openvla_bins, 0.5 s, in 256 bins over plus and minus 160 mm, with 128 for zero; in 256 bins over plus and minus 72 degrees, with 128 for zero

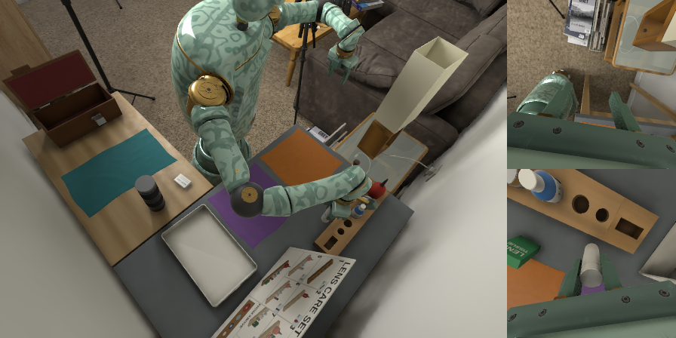R 257 145 910, -6 53 85, -13 84 -53, 28. L 354 -391 1157, 2 47 88, 66 65 -37, 60. Base. Camera 935, 6 -53 -85

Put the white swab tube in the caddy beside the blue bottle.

188 136 128 130 109 98 56 128 128 128 128 128 128 139 128 128 128
